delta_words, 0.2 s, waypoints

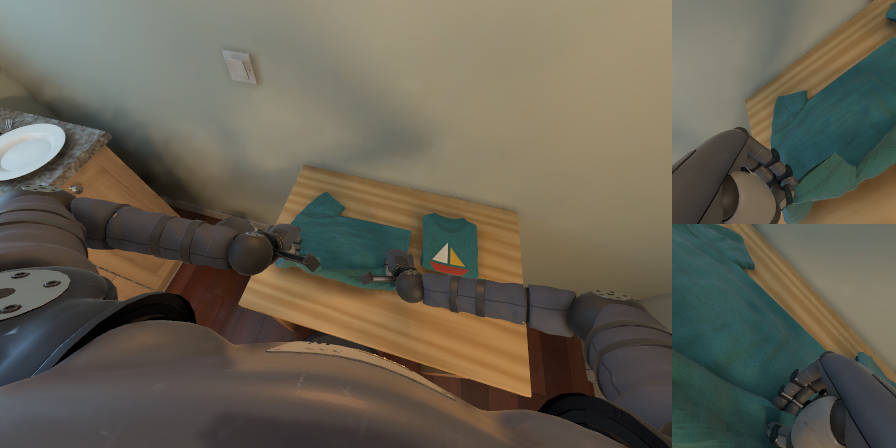R 167 765 263, 0 100 0, 8 0 100, 10, tips 15 33 125, 21 60 125, 4 57 126, -13 57 122, -28 61 109. L -112 603 249, -2 100 -8, -22 -9 -97, 0, tips 16 -48 121, 22 -55 125, 5 -49 123, -12 -48 122, -27 -50 109. Camera 1566, 0 87 49, 100 0 0

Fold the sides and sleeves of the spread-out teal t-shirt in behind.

R right 0 close 10t500509500i500492500m500491500r500491500l500490500 L tipaway 0t505471482i497523489m500506497r500500500l500499500
